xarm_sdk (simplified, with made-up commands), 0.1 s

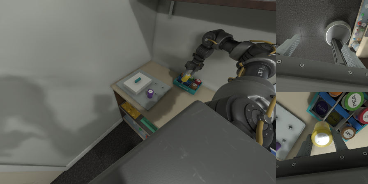R 371 -703 152, 10 4 -99, -47 -88 -8, 49. L 305 391 368, 0 0 -100, 0 -100 0, 110. Base. Head -34 50. Camera 114 -44 635, 53 -36 -77, -56 -83 0
right.set_servo_cartesian([370.7, -702.5, 151.6, -175.2, -4.2, -28.7])
right.set_gripper_position(379)
left.set_servo_cartesian([305.1, 390.7, 368.0, -180.0, 0.0, 0.0])
left.set_gripper_position(850)
base.move(0.0, 0.0, 0.0)
head.move(-34.3, 49.9)

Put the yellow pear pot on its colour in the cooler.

right.set_servo_cartesian([364.4, -725.3, 151.4, -178.5, -1.8, -28.5])
right.set_gripper_position(347)
left.set_servo_cartesian([305.3, 391.0, 368.2, -180.0, 0.0, 0.0])
